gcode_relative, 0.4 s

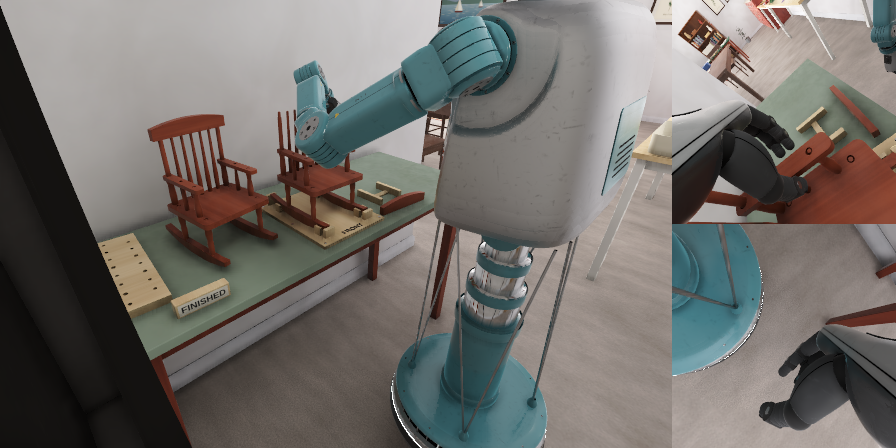R 36 -299 458, -66 -6 -75, 74 7 -67, 24, tips 15 19 124, 16 74 126, 6 43 74. L 515 70 942, 1 -1 -100, -5 100 -1, 36, tips 15 -21 125, 24 -72 126, 7 -72 125. Base. Camera -255 811 1260, 64 -60 -49, -68 -73 0

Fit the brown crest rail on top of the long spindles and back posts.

T1 G91 G1 X0.0 Y0.0 Z0.0 A0.0 B0.0 C0.0 S24.5
T2 G91 G1 X-0.2 Y0.0 Z45.5 A0.0 B0.0 C0.0 S36.2
